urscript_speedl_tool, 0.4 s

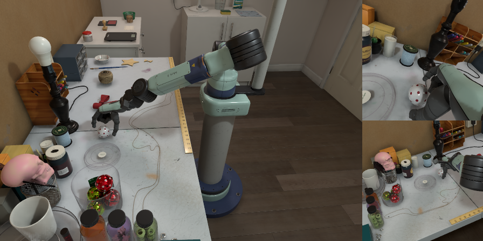R -283 616 725, -28 93 -23, -94 -22 26, 48, tips 15 4 125, 15 90 125, 6 44 75, -10 40 67, -21 39 60. Camera 1394, 2 61 79, 100 -4 0

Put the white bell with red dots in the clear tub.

speedl(in_tool([-0.001, 0.001, 0.005, 0.00, 0.00, 0.00]), a=5)
rq_move(127)
set_thumb([0.000, 0.000, 0.000])
set_index([0.000, 0.000, 0.000])
set_middle([0.000, 0.000, 0.000])
set_ring([0.000, 0.000, 0.000])
set_little([0.000, 0.000, 0.000])
